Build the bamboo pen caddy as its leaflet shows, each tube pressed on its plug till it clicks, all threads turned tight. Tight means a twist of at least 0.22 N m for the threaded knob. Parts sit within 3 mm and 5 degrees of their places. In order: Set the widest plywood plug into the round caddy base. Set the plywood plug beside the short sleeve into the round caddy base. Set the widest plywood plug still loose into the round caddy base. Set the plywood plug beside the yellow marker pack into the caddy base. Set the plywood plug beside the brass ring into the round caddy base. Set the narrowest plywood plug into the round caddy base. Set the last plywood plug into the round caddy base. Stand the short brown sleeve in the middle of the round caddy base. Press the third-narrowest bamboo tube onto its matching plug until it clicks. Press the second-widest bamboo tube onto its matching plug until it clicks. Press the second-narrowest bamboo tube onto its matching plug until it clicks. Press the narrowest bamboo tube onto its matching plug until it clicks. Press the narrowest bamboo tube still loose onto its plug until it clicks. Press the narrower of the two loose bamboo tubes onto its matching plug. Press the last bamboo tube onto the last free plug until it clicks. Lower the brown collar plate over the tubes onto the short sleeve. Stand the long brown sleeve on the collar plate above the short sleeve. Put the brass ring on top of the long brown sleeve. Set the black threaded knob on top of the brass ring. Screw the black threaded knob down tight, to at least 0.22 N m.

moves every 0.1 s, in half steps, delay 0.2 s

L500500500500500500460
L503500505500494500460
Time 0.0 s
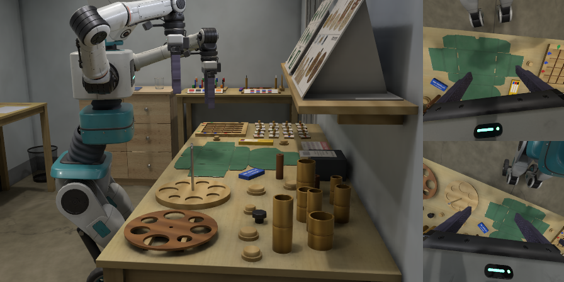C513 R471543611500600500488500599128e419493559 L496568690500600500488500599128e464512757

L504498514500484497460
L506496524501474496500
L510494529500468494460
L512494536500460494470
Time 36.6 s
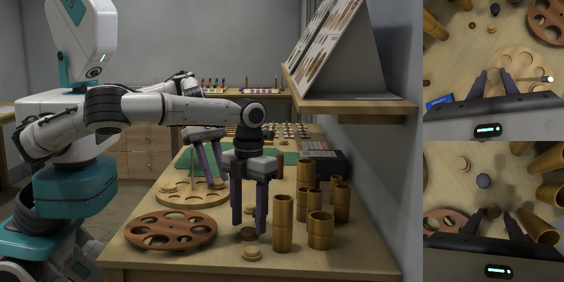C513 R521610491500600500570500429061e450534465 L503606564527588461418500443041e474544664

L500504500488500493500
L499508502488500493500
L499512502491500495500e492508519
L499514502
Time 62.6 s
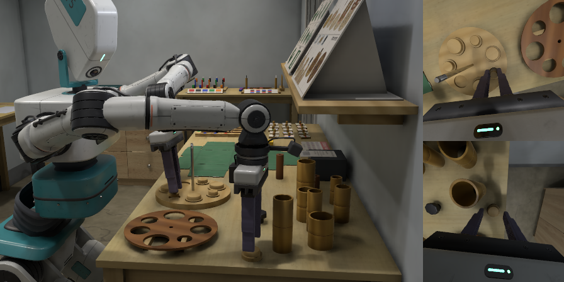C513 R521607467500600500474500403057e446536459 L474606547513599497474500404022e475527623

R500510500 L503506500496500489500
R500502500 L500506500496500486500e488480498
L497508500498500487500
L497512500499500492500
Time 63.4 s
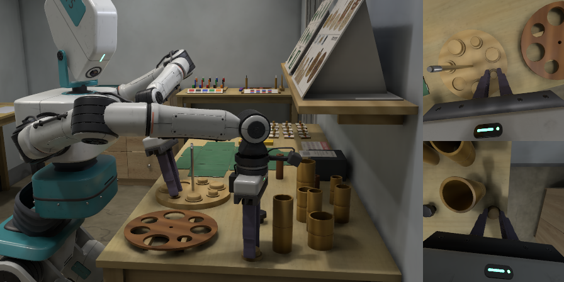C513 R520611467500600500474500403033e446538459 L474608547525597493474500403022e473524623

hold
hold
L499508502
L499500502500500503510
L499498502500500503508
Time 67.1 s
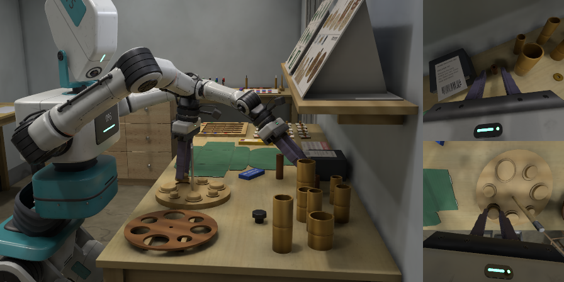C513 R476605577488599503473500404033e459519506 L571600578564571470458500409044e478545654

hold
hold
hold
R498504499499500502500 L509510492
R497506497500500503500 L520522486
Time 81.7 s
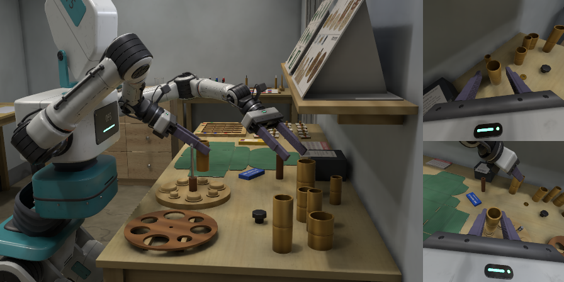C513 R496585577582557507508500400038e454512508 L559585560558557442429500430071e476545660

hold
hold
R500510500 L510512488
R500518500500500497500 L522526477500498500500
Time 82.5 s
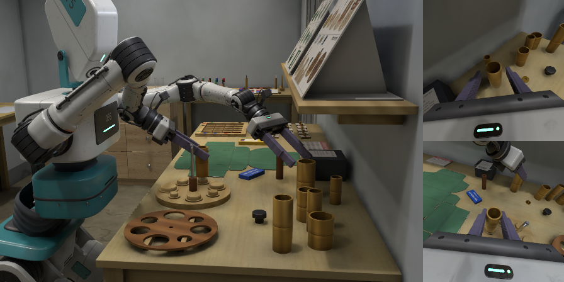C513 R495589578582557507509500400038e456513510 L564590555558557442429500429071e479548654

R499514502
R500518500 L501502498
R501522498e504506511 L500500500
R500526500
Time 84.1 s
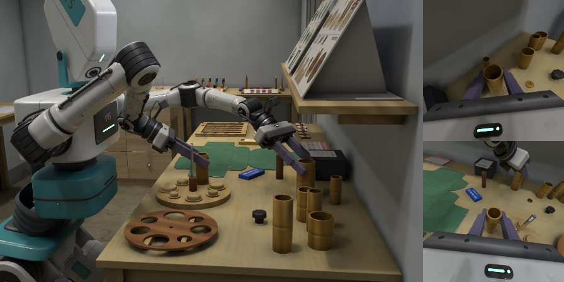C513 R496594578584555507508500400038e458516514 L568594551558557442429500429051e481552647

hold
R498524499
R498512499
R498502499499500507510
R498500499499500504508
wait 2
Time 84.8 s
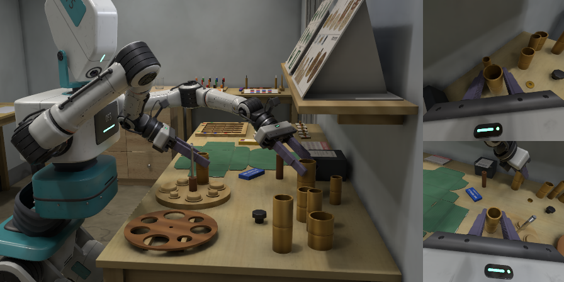C513 R496594578583556507508500400038e458516513 L568594551558557442429500429051e481552647

hold
R500498500
R500496500
R500484500
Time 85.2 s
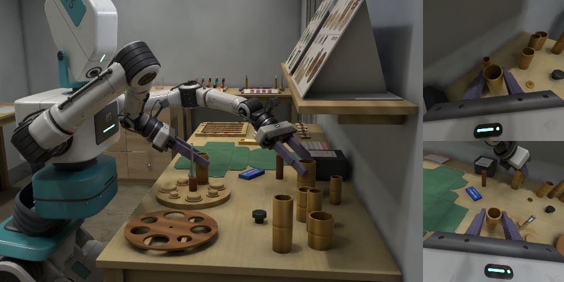C513 R495594578582556507508500400046e458516513 L568594551558557442429500429051e481552647

R503470500
R507462498
R515462497
R539462485e487486463
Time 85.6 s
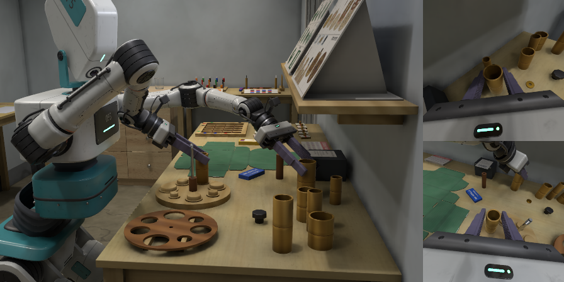C513 R496590578582557506508500400046e457514511 L568594551558557442429500429051e481552647

R560462469
R566476443
R561492421502500501509 L500500500
R556504409e481520405 L497488500
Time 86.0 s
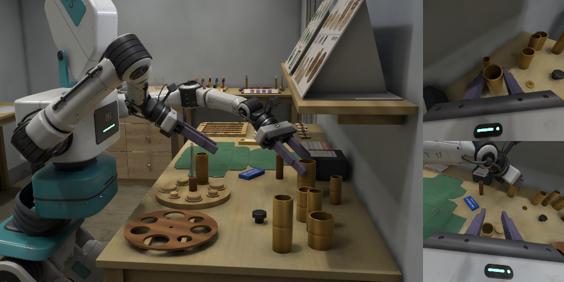C513 R504582574582557506508499400046e454512502 L568594551558557442429500429051e481552647

R553510406e475522408 L492474501500502500500
R550510406e474528413 L466468506500506500500
R552512405e470532417 L438470511500510500500
R552512405e467532425 L417476514500514500500
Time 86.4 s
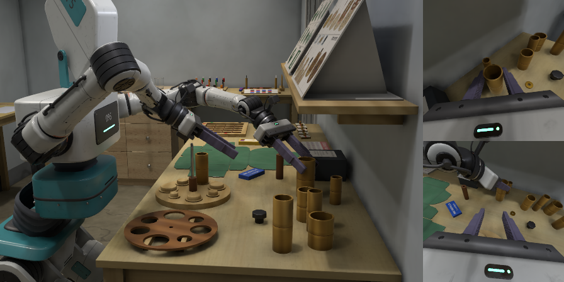C513 R517582555582557507508500400055e450516481 L567591551558557442429500430051e481550648

R553512406e467532433 L405482517502516501500
R555510407e468532442 L399484517502516501500
R555508407e469530450 L399484517499516502500
R555508407500500500500e471526460 L399484517499516502500
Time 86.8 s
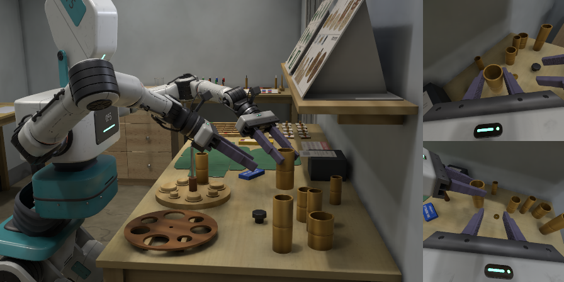C513 R529584534582557507508500400055e443523464 L551586554553557437423500436051e476546660

R556508409e476526467 L399482517502518501500
R556508411e485538469 L399482517502518501500
R552508416e491536477 L401482516500516503500
R541506435 L406484515500516503500
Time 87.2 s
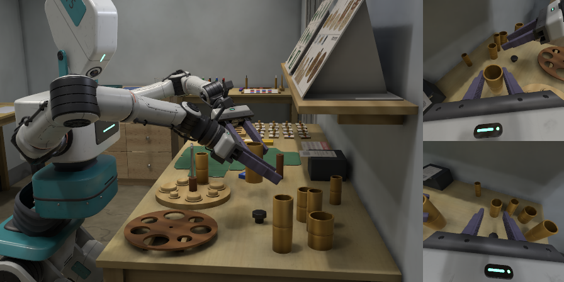C513 R541586514582557507509500400055e437530455 L529582558545557431416501446051e469544673

R529502456 L417488514500514500500
R515502476 L444504510500510500500
R505500491 L468516504500506500500e490502512
R501500498 L486516501
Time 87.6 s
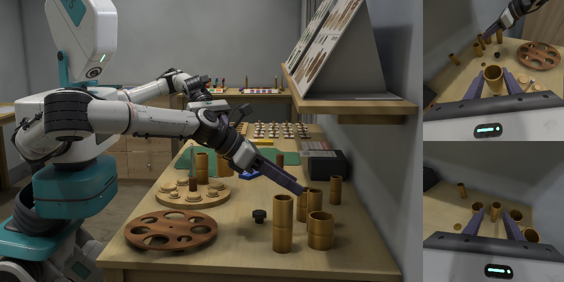C513 R551587499582557507509500400055e436535451 L509579561537557427411500455051e462543682

L497508500
hold
hold
hold
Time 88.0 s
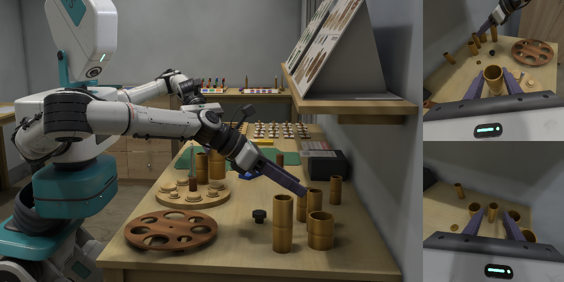C513 R551588498582557507508500400055e435535451 L504581562535557426409500458051e460544684

L500500500
hold
L497500500
hold
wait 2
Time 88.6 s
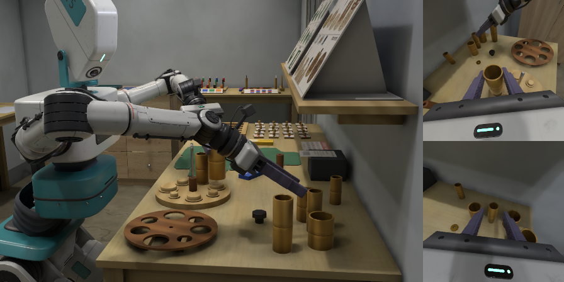C513 R551588498582557507508500400055e436535451 L504581562535557426409500458051e460544684

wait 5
R517512501 L499506502
R536524504499500502500 L497514503
R546532505 L497518503497500500500
R549532504 L499518502
R540528502 L502516501500500500500
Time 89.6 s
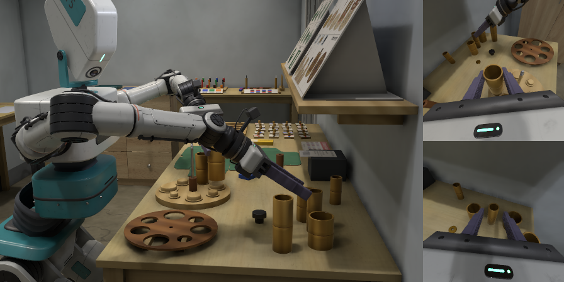C513 R555590498581558507508500400055e439536453 L504583562535557426409500458051e460545685

R527520502500500500467 L500516500
L500516500
R503502500 L500516500
L500520500
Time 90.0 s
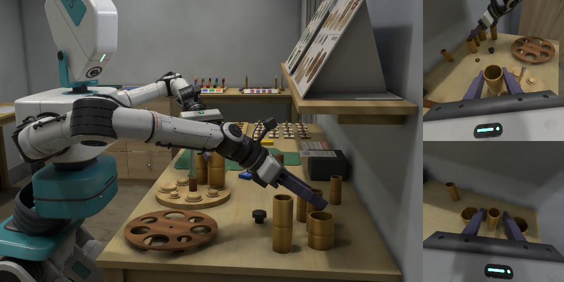C513 R564596499581558507508500400055e446539458 L504587562535557425409500458051e460547685

L500524500
L500526500
L500524500
hold
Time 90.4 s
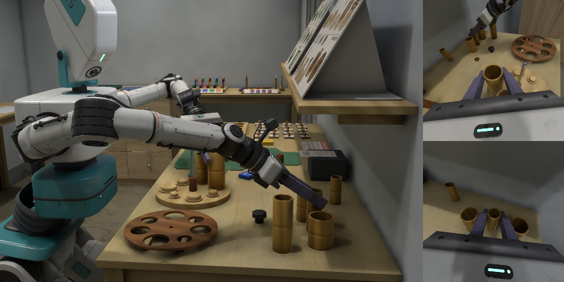C513 R564596499581558507508500400034e446539458 L504589562535556425409500458051e460548685

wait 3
L500512500
R500498500 L500500500503500503510
R499486502e494488500 L500498500503500503508
R493472505501496498500e488480498
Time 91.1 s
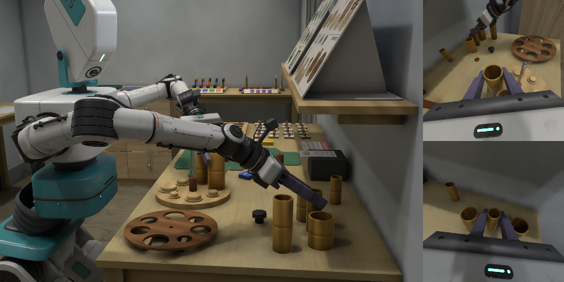C513 R564596499581558507508500400034e446539458 L504589562535555425409500458051e460549686

R473466516500484500500 Le500490497
R450466528500474500500e459496465
R435470542500466500500e452512457
R432478553500460500500 L499500502
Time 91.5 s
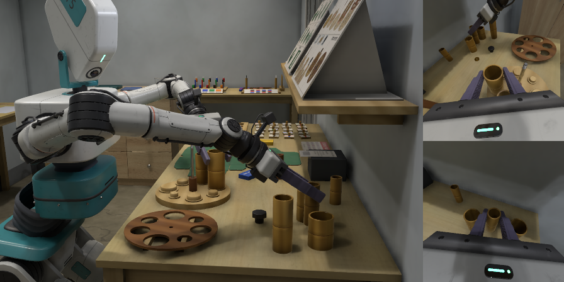C513 R562591501581558511514500401034e443536457 L504589562535557425409500458061e460548685

R431482563500458500500 L495492512
R429486568500458500500 L489482522
R429486571502460501500 L488474527
R431490570502460501500 L491466526500498500500
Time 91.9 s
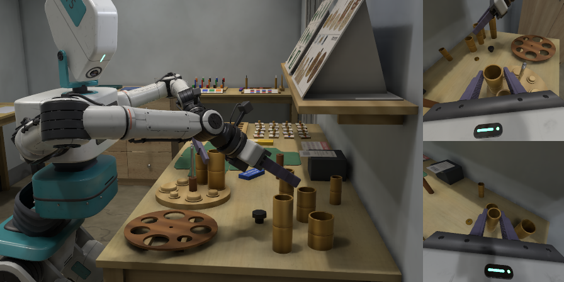C513 R547586512575558533540499409034e434538449 L503588563535557425409500458059e459547686

R431492570500458500500 L499458520500496500500
R429492568500460500500 L511454509500492500500
R429492568502460501500 L536466494500488500500
R428492567502460501500 L559484479500484500493e531476463
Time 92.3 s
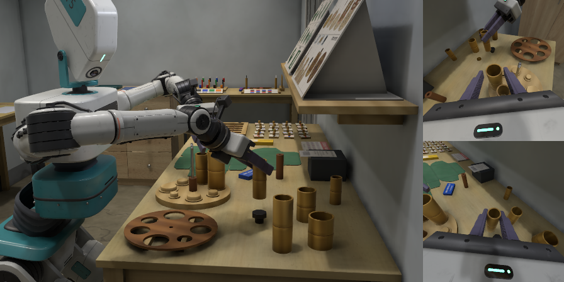C513 R531583527562557554566500425034e430542445 L501580569536557426410500456059e454546690

R429494566500458500500 L581500469500480500500e543478450
R427492564500460500500 L592512465500476500500e549486442
R430494561500462500500 L595522465500474500500e551494433
R438496555500466500500 L595524465498472499500e548500431
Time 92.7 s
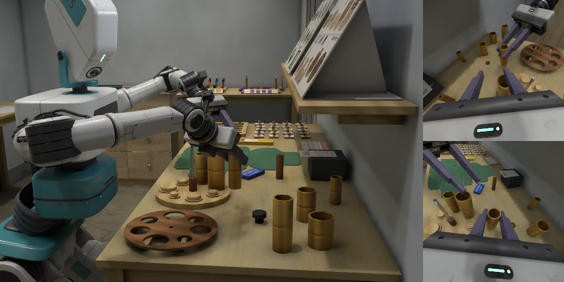C513 R515581542542557570586500448034e430545445 L514576565544557431416500446052e460541683

R458510538502474501500 L595526468498472499500e545506428
R476520522502486501500 L594528469500472500500e542510425
R489518509500494500500 L595530471500472500500e539512423
L594530472501472498500
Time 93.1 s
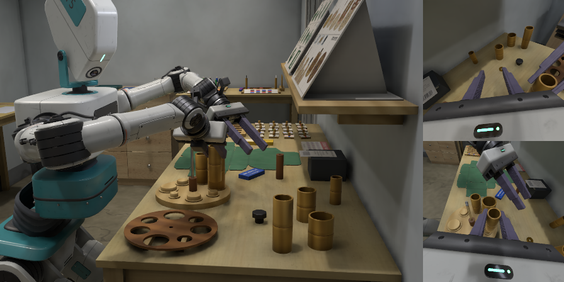C513 R502581553524558578596500471034e434547446 L535581557557557441428499430052e471540668

L593530474501470498500
R501502498 L593530474500470500500
L590528474500470500500
R500500500 L582526477498474499500
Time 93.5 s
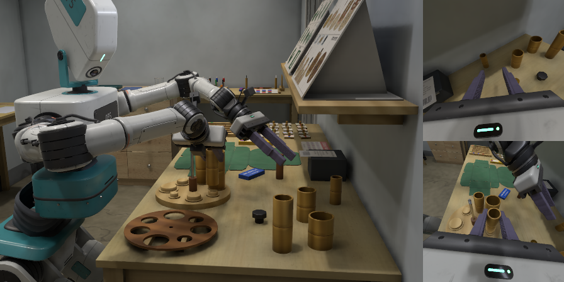C513 R501584554522558579596500474034e434548447 L555587551568558455445500417052e479544650

L564522483498480499500
L544516488501484498500
L524510494
L510504498
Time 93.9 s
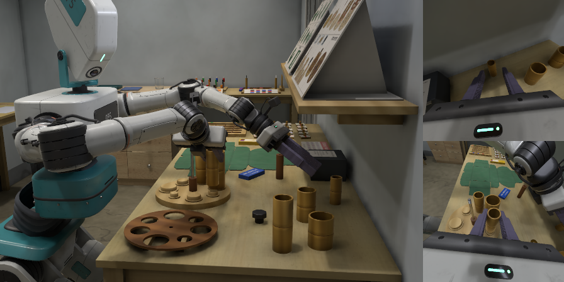C513 R501584554522558579596500474034e434548447 L573593546575558468461499408052e482549631

L504500501498498499500
L500500500e500494497
L498502499500500500500
L500500500
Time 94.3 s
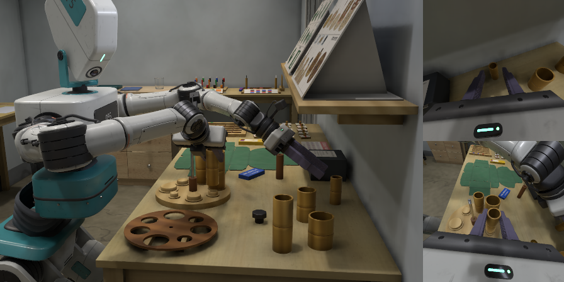C513 R501584554522558579596500474034e434548447 L576594546577558472465500406052e482550627

hold
R500502500 L503502500
R500508500 L514512496
R502516501 L527524489
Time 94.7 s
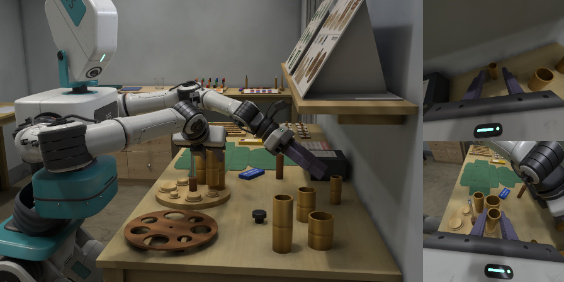C513 R501584554522558579596500474034e434548447 L576594545577557472465500406052e482550626

R502520501 L540532484
R500518500 L544534482
R500516500 L536526486
R500514500 L523516491500500500467
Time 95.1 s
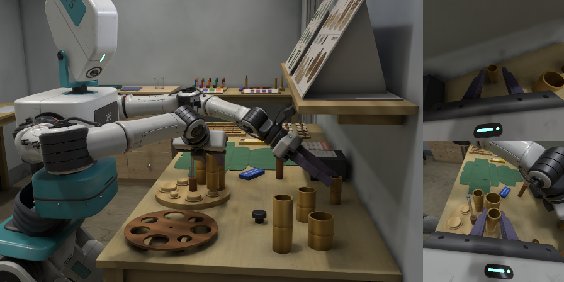C513 R501587555521558579596500474034e435549447 L583599543577558472465500406052e482554620

R500514500 L511508496
R500518500
R500524500e500502500
R500526500
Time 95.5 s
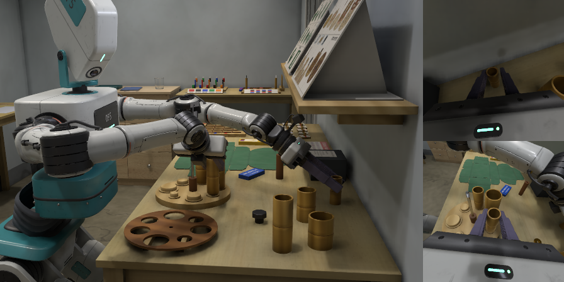C513 R501591555522558579596500474034e435551446 L587603541576558472465500406031e480559611

R500528500 L503500500
hold
hold
hold
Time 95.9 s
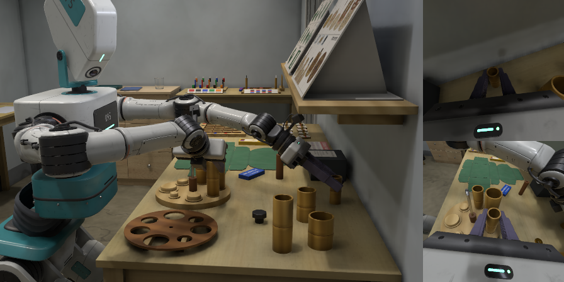C513 R501591555522556580596499473034e435551446 L587602541577558472465500406030e480559610

hold
hold
R500526500497500500500 L503504500
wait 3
R500512500
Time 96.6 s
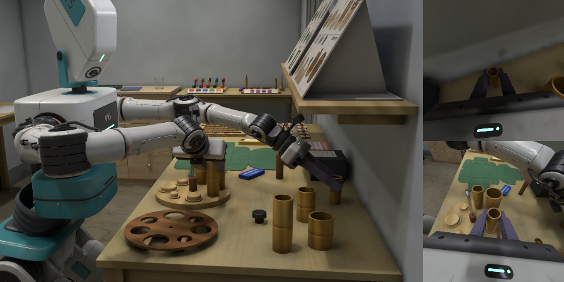C513 R501591555523556580596499473034e434551446 L587602541577558472465500406030e480559610

R500502500496498502510
R500500500497498500509
R500498500499500502500
hold
R501500498
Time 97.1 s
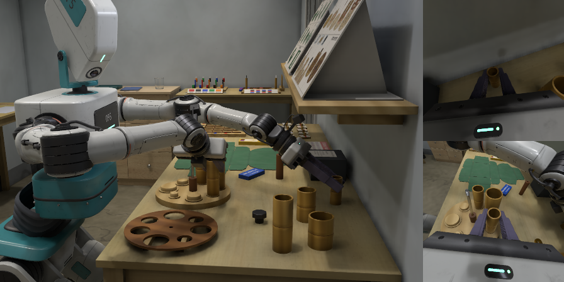C513 R501591555522557579597499474035e435551446 L587603541576558472465500406030e480559610

hold
L500498500
L496486499500502500500
L486472498500504500500
L461468496500512500500
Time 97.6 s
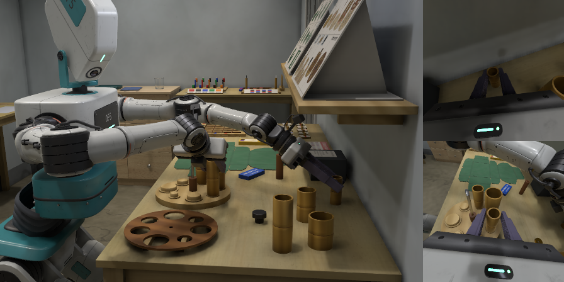C513 R501591554522558579597500474043e435550446 L587602541576558472465500406030e480559610

R500498500 L434472494498520499500
R496492492 L413476492500526500500
R494484479 L398478490502530501500
R493480465 L393480488499532502500e497472581
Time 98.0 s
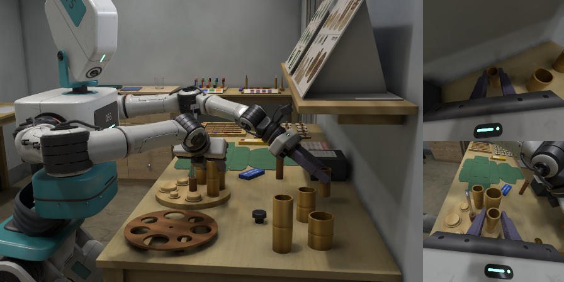C513 R501591554521558579597500474043e435550446 L577596540574557463455500411030e482553622

R493480455497502500500 L391482489499532502500
R500484435493506502500 L391480489502532501500
R506488416489508504500 L391480489502532501500
R519488406488512505500 L391480489500532503500e487484549
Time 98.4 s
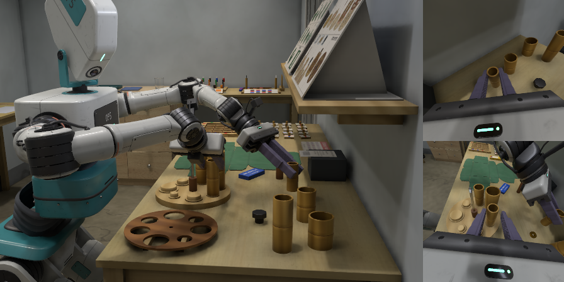C513 R500587546523559578596499473043e429550443 L553591538563557447436500423030e481548640

R530490405488514505500 L391480489499532502500e485478542
R539492407488516505500 L390478491500532500500
R546492408488518505521 L390480494502530501500
R549488411488518505500e506482505 L390482494502530501500
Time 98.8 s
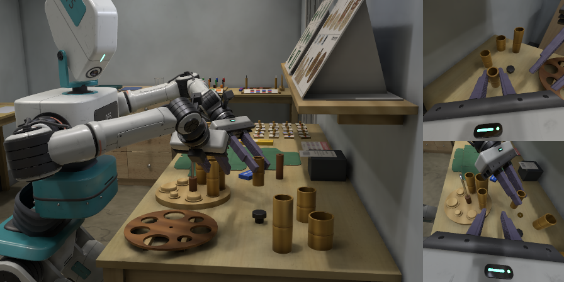C513 R505584525528566570593500463043e422550440 L530587536549557434420500440030e479544652

R549488411488518505500e508480506 L389484495502532501500
R549488411488520505500e512484507 L388484500500532500500
R549488408489522507500e514486509 L388488502500532503500
R548488409490522505500e518488510 L390494509500532503500
